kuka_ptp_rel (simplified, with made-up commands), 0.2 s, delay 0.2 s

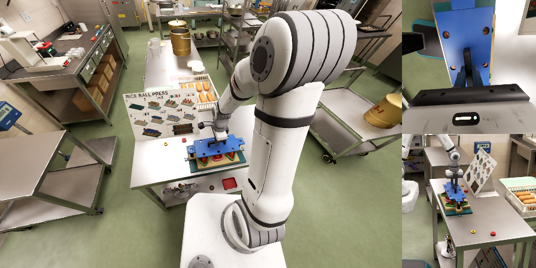R joints -14 17 132 0 31 89, 427 90 131, 0 0 -100, 97 25 0, 14. Torso joints 560. Camera 0 154 735, 62 3 -78, 5 -100 0

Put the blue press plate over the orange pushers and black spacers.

PTP_REL {A1 -0.02, A2 1.61, A3 0.46, A4 0.03, A5 -2.08, A6 -0.01}
GRIP(0.1)
